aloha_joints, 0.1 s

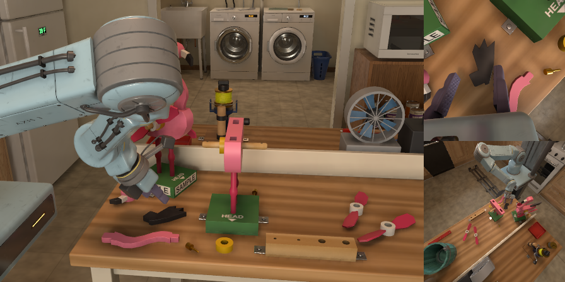R joints 10 70 59 142 57 -76 120, 393 263 66, 46 38 -80, 77 -62 15, 55. Torso joints 580. Base. Camera 596 -534 518, -11 92 -37, 99 11 -1
[0.168, 1.226, 1.030, 2.483, 1.003, -1.318, 2.086, 0.76, 0.580, 0.000, 0.000, 0.000]

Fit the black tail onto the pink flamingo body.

[0.192, 1.305, 1.042, 2.465, 0.980, -1.376, 2.272, 0.76, 0.580, 0.000, 0.000, 0.000]
